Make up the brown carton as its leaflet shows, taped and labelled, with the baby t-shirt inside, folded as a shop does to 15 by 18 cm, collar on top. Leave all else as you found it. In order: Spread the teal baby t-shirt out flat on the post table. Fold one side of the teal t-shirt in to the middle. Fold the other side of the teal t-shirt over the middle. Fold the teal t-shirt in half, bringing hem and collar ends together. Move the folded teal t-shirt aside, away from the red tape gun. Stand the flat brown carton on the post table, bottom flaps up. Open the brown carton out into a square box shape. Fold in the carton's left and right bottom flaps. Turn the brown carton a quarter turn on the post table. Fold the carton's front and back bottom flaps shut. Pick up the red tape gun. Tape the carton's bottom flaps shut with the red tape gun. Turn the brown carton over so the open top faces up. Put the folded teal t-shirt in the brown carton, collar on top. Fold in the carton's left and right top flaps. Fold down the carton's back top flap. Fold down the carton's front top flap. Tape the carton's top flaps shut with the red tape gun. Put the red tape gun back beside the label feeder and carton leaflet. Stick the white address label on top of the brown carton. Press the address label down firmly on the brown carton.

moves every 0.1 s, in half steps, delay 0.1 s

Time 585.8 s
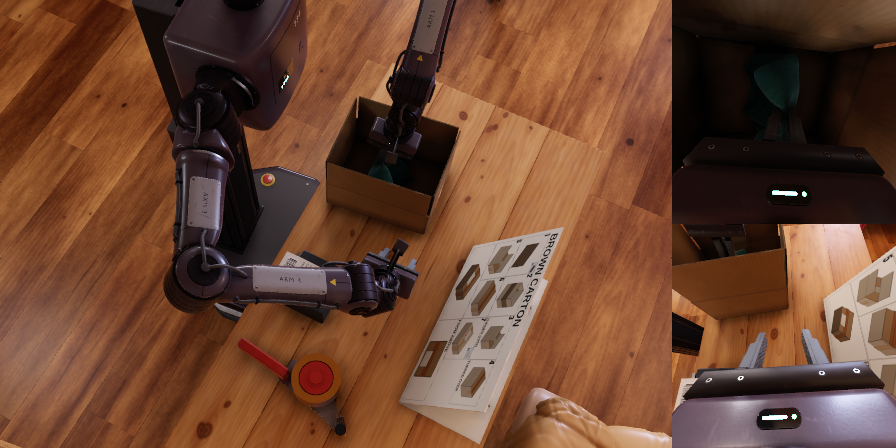C565 R539860398529571565591500459050e448776355 L534879467484599497407486534008e559766528

L528472495499502492500
L530472494499500492500
L530472494500500494500
L532474493500500494500
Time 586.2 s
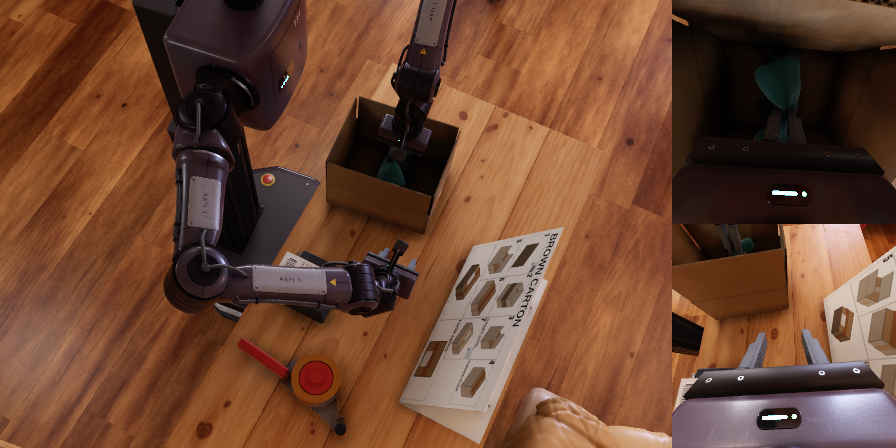C565 R539860398529571565591500459050e448776355 L541873465490599496407491535008e559761528

L530476494500500494500
L527478493500500494500
L525482493500500494500
L526482495
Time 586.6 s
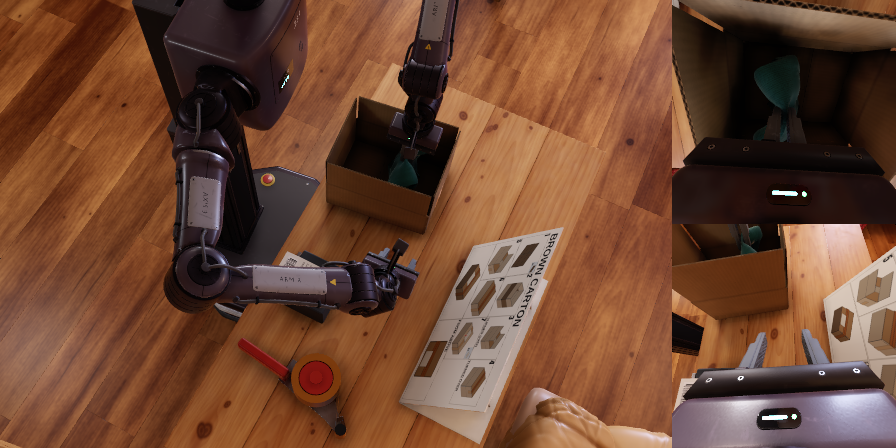C565 R539860398529571565591500459050e448776355 L547869463494600497406496535008e558758528

L528482495501500496500e495484493
L528484495500500494500e495484491
L524486496
L520486497499500496500
